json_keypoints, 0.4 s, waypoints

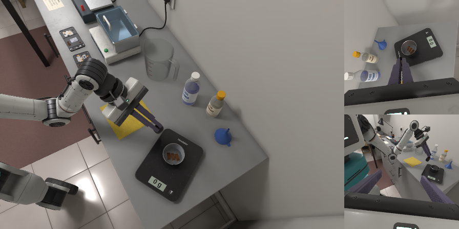R 392 -31 1106, -22 88 -42, 98 20 -10, 128. L 533 400 996, 64 -1 -77, -38 -87 -31, 5. Camera 600 127 1636, -4 46 -89, 97 25 8
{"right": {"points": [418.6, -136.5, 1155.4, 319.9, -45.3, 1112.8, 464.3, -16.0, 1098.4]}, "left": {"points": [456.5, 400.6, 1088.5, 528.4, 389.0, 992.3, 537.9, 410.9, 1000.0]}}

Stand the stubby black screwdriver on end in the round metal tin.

{"right": {"points": [418.4, -136.6, 1155.4, 319.6, -45.4, 1112.9, 464.0, -15.9, 1098.4]}, "left": {"points": [501.5, 370.8, 1075.0, 587.6, 355.9, 992.2, 590.0, 375.8, 993.5]}}
